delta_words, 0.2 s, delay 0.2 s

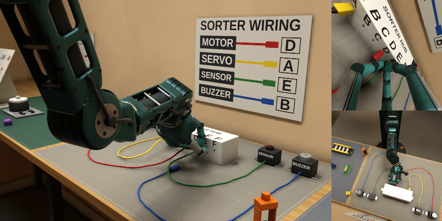R 95 317 869, 58 62 53, 81 -39 -43, 7, tips 0 -17 152, 2 1 145, -14 8 152. Camera 368, 0 24 97, 100 0 0

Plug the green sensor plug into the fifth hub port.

R left 32 up 21 near 29 open 9t500496500i505503501m496502500
